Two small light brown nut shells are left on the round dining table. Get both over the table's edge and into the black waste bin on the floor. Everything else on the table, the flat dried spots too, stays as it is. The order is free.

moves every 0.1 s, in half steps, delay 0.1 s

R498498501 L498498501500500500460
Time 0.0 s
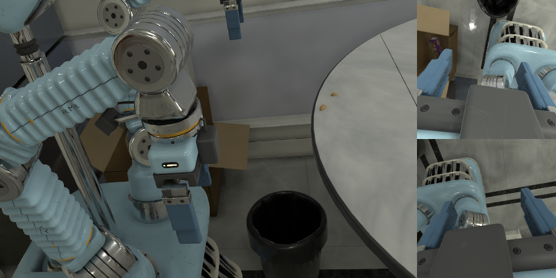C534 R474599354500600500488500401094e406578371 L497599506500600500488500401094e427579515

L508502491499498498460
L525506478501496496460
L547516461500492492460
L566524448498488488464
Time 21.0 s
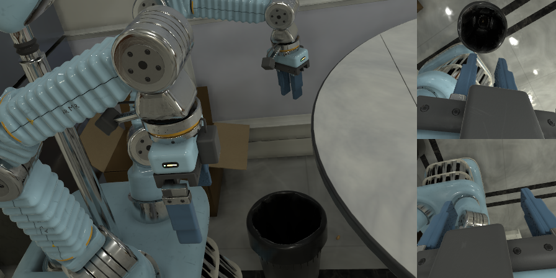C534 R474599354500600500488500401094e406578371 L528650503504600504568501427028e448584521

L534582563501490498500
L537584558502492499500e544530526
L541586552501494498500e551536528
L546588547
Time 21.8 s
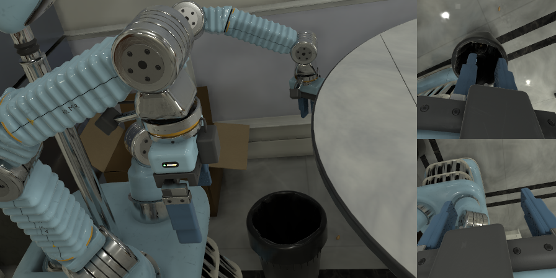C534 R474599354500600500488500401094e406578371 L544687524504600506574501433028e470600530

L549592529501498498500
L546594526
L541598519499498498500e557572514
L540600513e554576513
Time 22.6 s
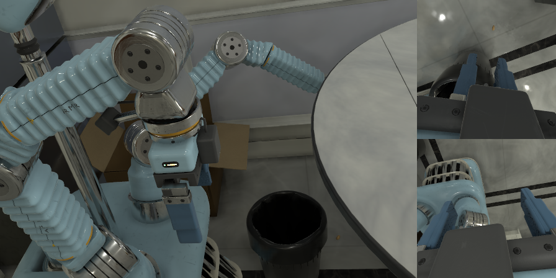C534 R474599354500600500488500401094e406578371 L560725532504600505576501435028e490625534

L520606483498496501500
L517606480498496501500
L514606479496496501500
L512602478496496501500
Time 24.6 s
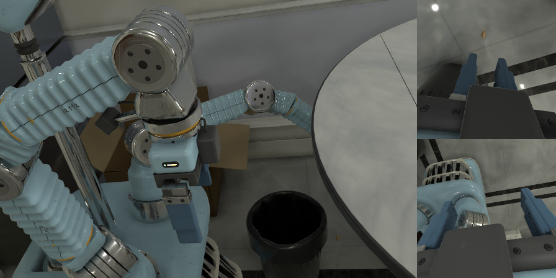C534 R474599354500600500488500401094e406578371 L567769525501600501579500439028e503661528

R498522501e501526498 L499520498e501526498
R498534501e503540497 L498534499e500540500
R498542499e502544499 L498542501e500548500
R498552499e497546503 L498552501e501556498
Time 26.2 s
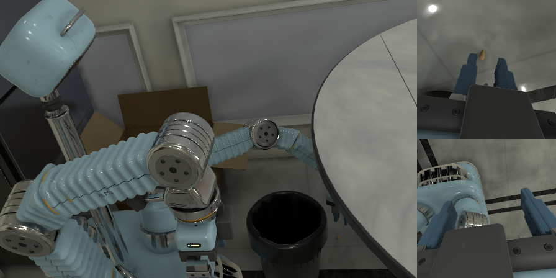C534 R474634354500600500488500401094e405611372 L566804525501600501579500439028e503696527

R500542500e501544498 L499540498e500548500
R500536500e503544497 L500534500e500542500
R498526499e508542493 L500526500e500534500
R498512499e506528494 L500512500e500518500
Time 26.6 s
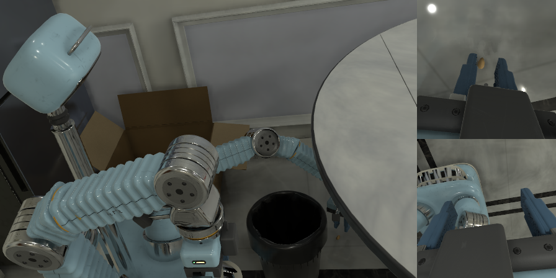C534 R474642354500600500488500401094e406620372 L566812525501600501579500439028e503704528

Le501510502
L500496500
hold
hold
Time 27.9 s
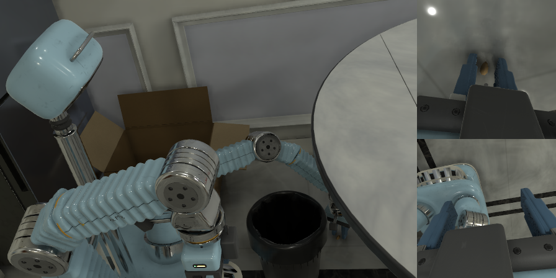C534 R474643354500600500488500401094e406621371 L564818524503600504580501439028e503706526

L500504500
hold
hold
L500500500500500500481
L500502500
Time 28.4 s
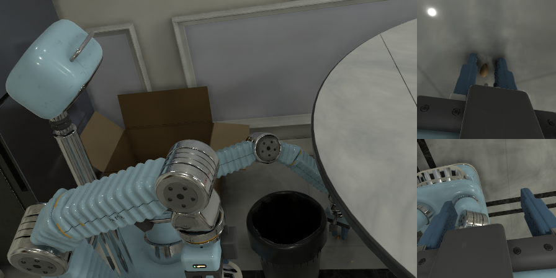C534 R474643354500600500488500401094e406621371 L564819524503600504580500439026e503706526

L498502501
hold
L496502501
hold
hold
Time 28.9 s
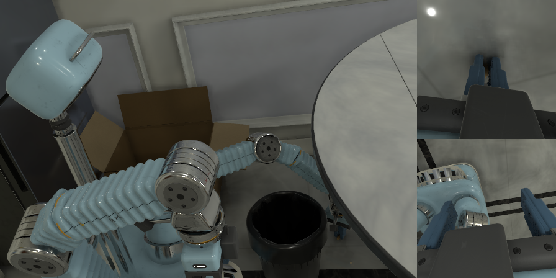C534 R474643354500600500488500401094e406621371 L564819524503600504580500439011e503706526

hold
L498498501
L498494501
L499486502
L501478504
L504472507
L505474509
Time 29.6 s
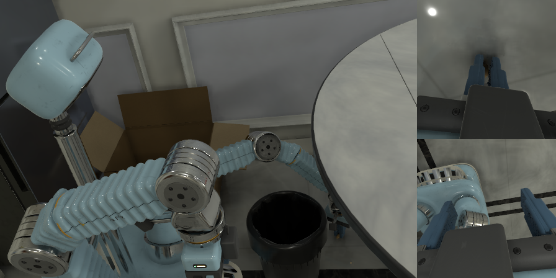C534 R474643354500600500488500401094e406621371 L564817524503600504580501439011e503705526

L502482508
hold
L500496500
hold
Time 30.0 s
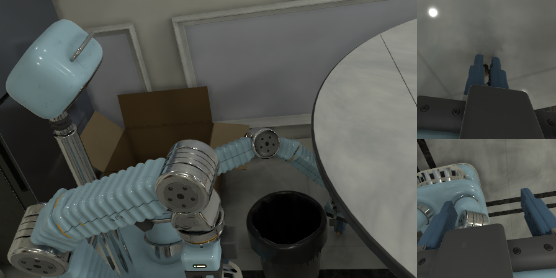C534 R474643354500600500488500401094e406621371 L565814526503600504580501439011e503703527

L500492500500500500497
L501474502
L504448505498500501500
L507418508
L508394512496502501500
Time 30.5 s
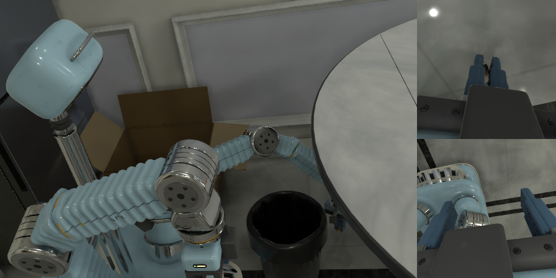C534 R474643354500600500488500401094e406621371 L565808526502600504580500439011e502696529

L504382511498504501500
L499380511500506500500e472426519
L495378510501508498500
L490382509503510497500
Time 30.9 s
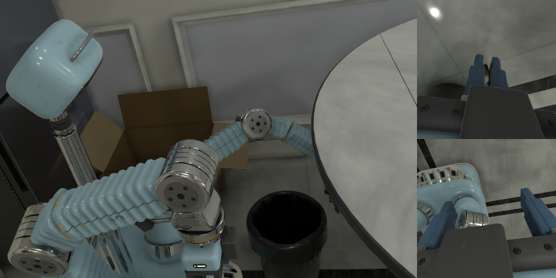C534 R474643354500600500488500401094e406621371 L566784528503600503578499437011e496680532

L485380507506514494500
L480384502508516491500
L475384501511518488500
L470384499512520486500
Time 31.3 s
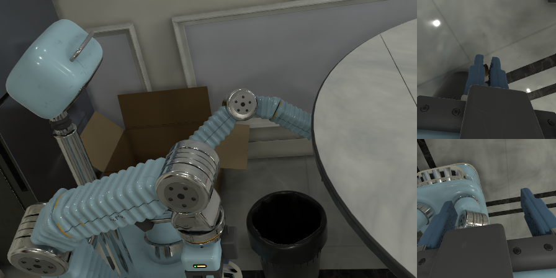C534 R474643354500600500488500401094e406621371 L563764530508599506572499430011e489665532

L462388493512524486500e427416495
L453394483511528488500
L438418462508532493500
L427444441506532498500
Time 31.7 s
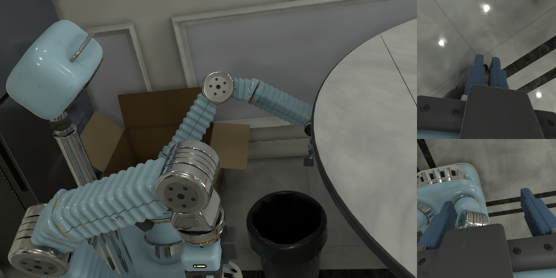C534 R474643354500600500488500401094e406622371 L556742528520597513559499419011e474647531

L421482426502532506500
L419510420497528511500
L420530416494526514500
L424538415495524516500
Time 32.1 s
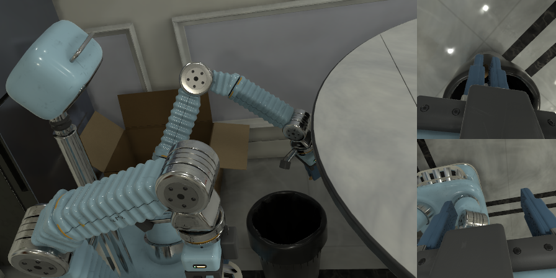C534 R474643354500600500488500401094e406622371 L540736514520597510540501408011e463637527

L433538424494522514500
L443532436493518512500
R498498501 L453524449495514510500
L465518461496512507500
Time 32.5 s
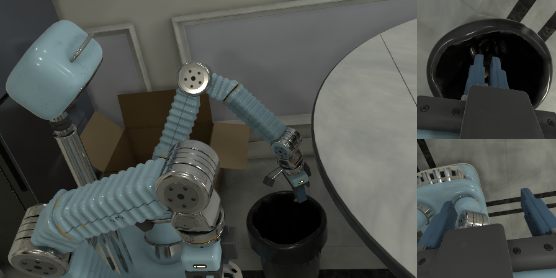C534 R474643354500600500488500401094e406622371 L527744499512599504526501403011e463636525

L480508477497506505500
hold
hold
hold
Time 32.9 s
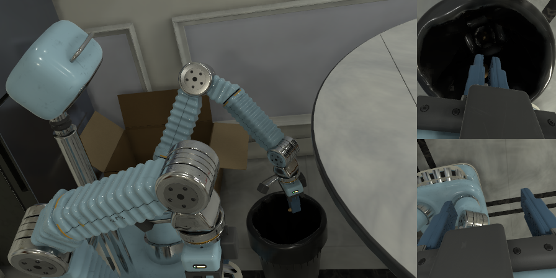C534 R474643354500600500488500401094e406622371 L522746494509600502521500402011e464637525

hold
L498498501500500500517
hold
hold
hold
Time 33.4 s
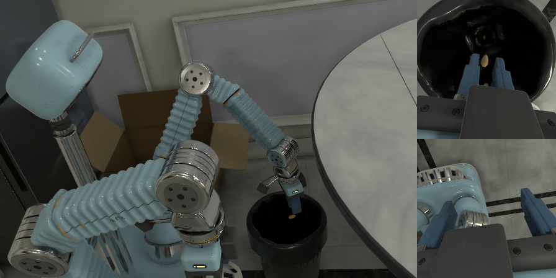C534 R474643354500600500488500401094e406622371 L522746494509600502521500402028e464637525

hold
hold
L494478502501508502532
L487458504499516504500e473488508
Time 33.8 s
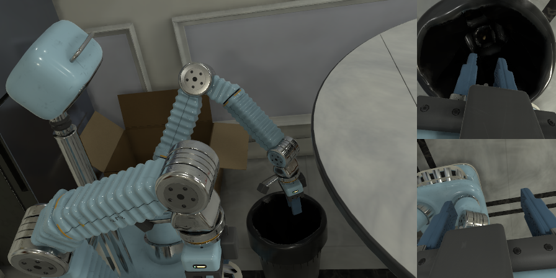C534 R474643354500600500488500401094e406622371 L522746494509600502521500402028e464637525

L473436508499524509500
L464426513499530511500
L457424515500534513500
L451430519502536514500
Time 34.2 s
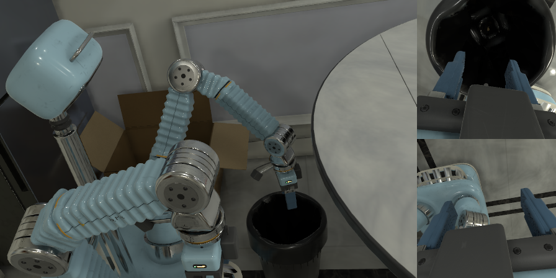C534 R474643354500600500488500401094e406621371 L516733496503600500502500400060e452631524

L448436522502536514500
L446442523502534512500
L454452520501530510500
L465466515500522508500
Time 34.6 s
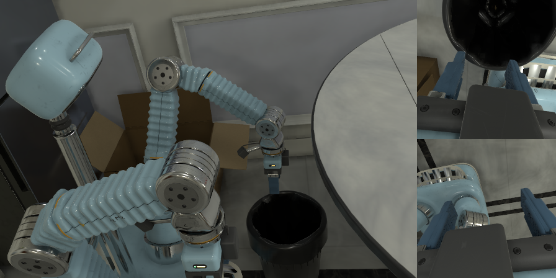C534 R474643354500600500488500401094e406621371 L507722499496600501481501402060e442627521

L480482508500512506500
hold
hold
hold
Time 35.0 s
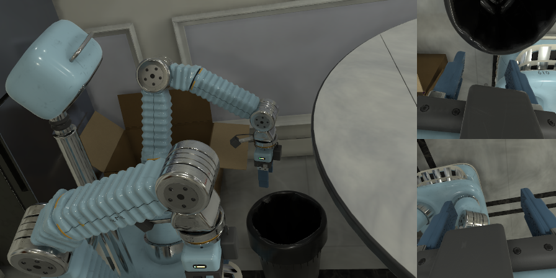C534 R474643354500600500488500401094e406621371 L502718501492600502470500404060e438625519

hold
hold
hold
hold
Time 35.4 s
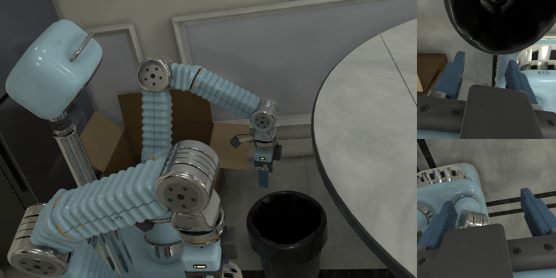C534 R474643354500600500488500401094e406621371 L502718501492600502471500404060e438625519

hold
hold
hold
hold
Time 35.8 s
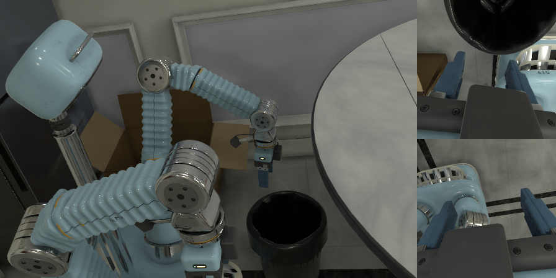C534 R474643354500600500488500401094e406621371 L502718501492600502471500404060e438625519

done
